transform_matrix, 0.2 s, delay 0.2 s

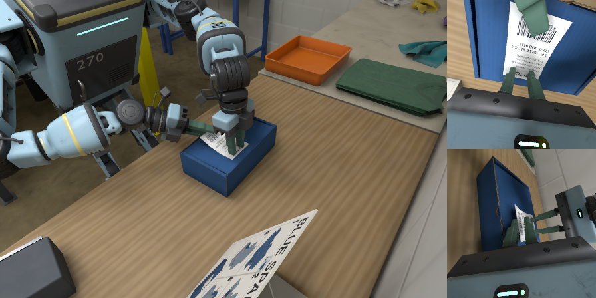R 577 7 104, 63 68 -37, 47 4 88, 13. L 668 16 93, 5 1 -100, -7 100 0, 26. Base. Camera 1024 -414 595, -50 54 -68, 75 66 -4
right matrix: -0.617 0.467 0.633 0.577 0.731 0.042 0.682 0.007 0.292 0.883 -0.367 0.104; gripper: 0.013
left matrix: -0.996 -0.069 0.052 0.668 -0.069 0.998 0.008 0.016 -0.052 0.005 -0.999 0.093; gripper: 0.026
base: 0.000 0.000 0.000

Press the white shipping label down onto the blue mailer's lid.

right matrix: -0.616 0.469 0.633 0.543 0.732 0.044 0.680 -0.032 0.291 0.882 -0.370 0.112
left matrix: -0.996 -0.069 0.054 0.668 -0.069 0.998 0.012 0.016 -0.055 0.008 -0.998 0.089
